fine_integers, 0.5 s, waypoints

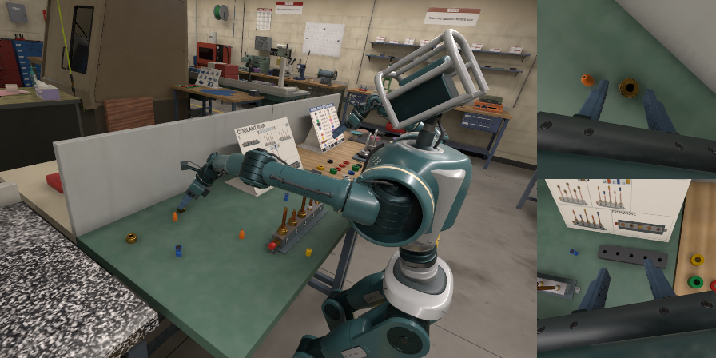R 400 -404 265, 58 21 -79, 35 -94 1, 50. L 712 206 42, 50 29 -82, 50 -86 0, 50. Base. Camera -4 834 586, 46 -78 -42, -83 -54 10
39968,-40448,26482,-28272,-5179,-9800,5008,71226,20555,4191,-27505,-7420,-8756,5037,0,0,0

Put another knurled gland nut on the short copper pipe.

40016,-40440,26429,-28272,-5178,-9790,4928,72600,20673,1650,-27504,-7414,-8767,5037,-41,-1,-1
